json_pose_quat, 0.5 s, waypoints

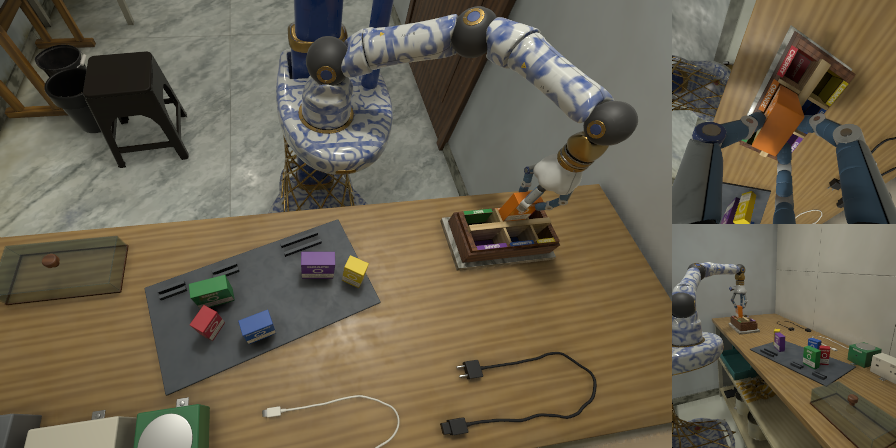R 457 426 944, -2 -1 -100, 100 0 -2, 37, tips 0 -32 147, 21 12 146, -20 12 146. Base. Camera 842 -129 1610, -49 12 -87, 14 99 6
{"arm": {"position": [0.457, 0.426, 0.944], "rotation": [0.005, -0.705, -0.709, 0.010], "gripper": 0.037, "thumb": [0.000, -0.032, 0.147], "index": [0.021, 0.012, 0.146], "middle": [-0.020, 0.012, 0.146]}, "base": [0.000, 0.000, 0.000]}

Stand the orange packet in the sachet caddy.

{"arm": {"position": [0.458, 0.427, 0.932], "gripper": 0.022, "thumb": [0.000, -0.022, 0.145], "index": [0.020, 0.007, 0.145], "middle": [-0.019, 0.007, 0.145]}}
